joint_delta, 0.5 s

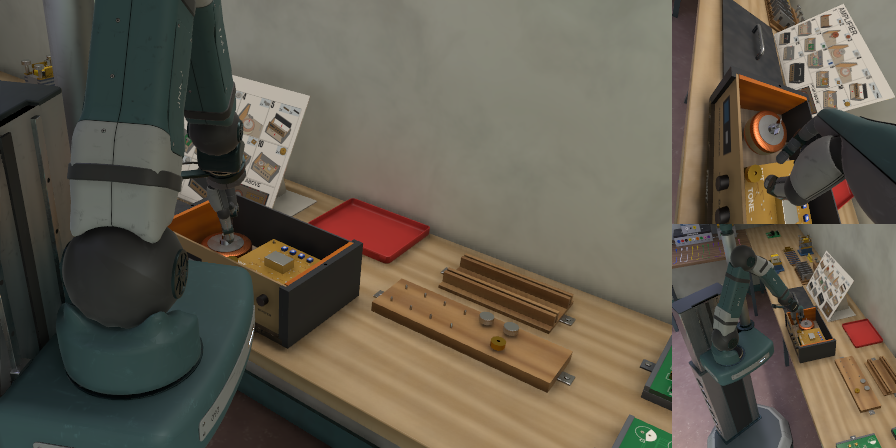R joints -94 22 129 -3 -15, 22 456 142, 16 -6 -98, -28 95 -11, 10, tips 15 28 123, 16 63 124, 6 44 73. Torso joints 649. Base. Camera 334 -535 722, -11 87 -48, 99 16 5

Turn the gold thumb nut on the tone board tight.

R500575496429500507t500495501i500506501m500500501 B500500500
